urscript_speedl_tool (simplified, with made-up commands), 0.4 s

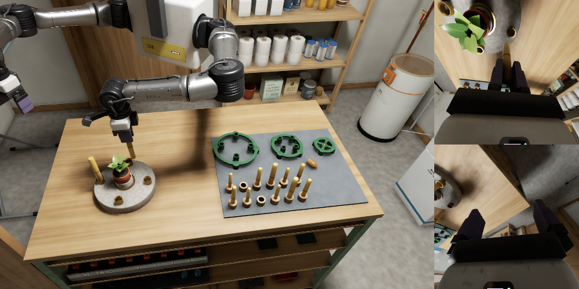R -638 601 728, 0 100 0, -92 0 40, 94. L -285 687 674, 0 100 0, -13 0 99, 17. Base. Camera 882, 2 73 68, 100 -2 0

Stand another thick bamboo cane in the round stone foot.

right: speedl(in_tool([0.000, 0.000, 0.000, 0.00, 0.00, 0.00]), a=5)
right: rq_move(0)
left: speedl(in_tool([0.037, 0.020, 0.036, 0.00, 0.00, 0.00]), a=5)
left: rq_move(255)
set_base([0.000, 0.000, 0.000])
